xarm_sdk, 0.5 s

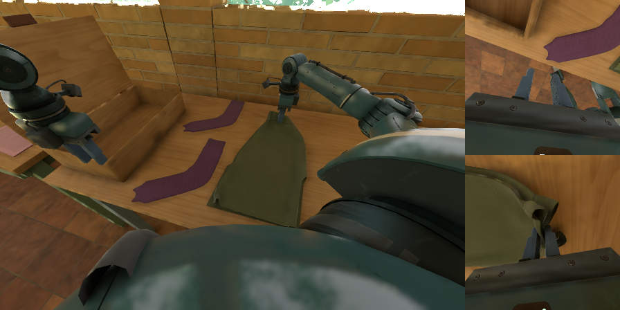R 479 -497 88, 2 -3 -100, 70 -71 3, 10. L 486 133 187, 0 0 -100, -61 -79 0, 32. Base. Head -30 48. Camera 98 -40 477, 58 -34 -74, -50 -87 0
right.set_servo_cartesian([478.8, -497.1, 87.9, 178.3, 0.5, 44.7])
right.set_gripper_position(80)
left.set_servo_cartesian([486.5, 133.0, 187.1, -179.9, 0.1, -37.6])
left.set_gripper_position(247)
base.move(0.0, 0.0, 0.0)
head.move(-30.1, 48.0)

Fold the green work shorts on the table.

right.set_servo_cartesian([463.7, -480.3, 159.0, 171.9, 0.2, 44.7])
right.set_gripper_position(53)
left.set_servo_cartesian([486.4, 133.1, 187.1, -179.9, 0.1, -37.6])
